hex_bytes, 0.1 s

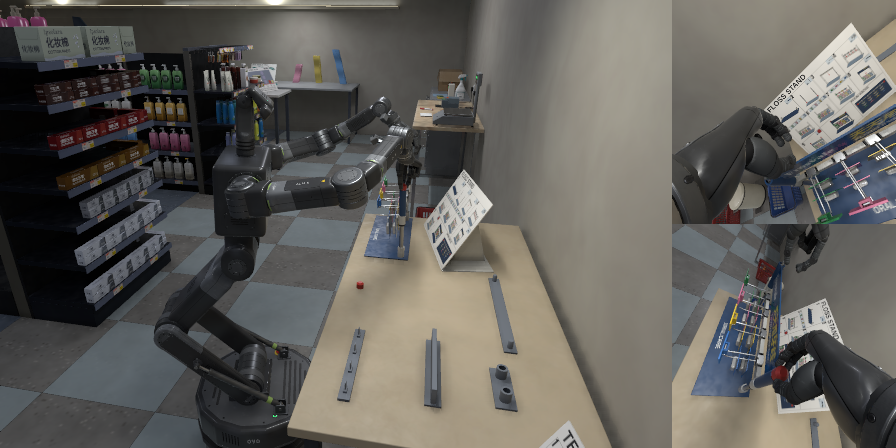R 248 531 1579, -3 100 0, 52 2 85, 16, tips 14 29 124, 23 60 125, 6 61 125, -10 43 56, -22 41 51. L 305 487 1847, 9 100 -1, -98 9 20, 21, tips 15 -29 125, 23 -65 125, 6 -65 126, -10 -40 66, -22 -39 59. Base. Camera 827, 0 40 92, 100 -1 0

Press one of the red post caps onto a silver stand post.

7F87FB821800800800FDE7FD8107F37FE7E47F37FE7F17FF8008008008008008008018067FC800800800C94800800800800800800800800800800800800800800800800800800
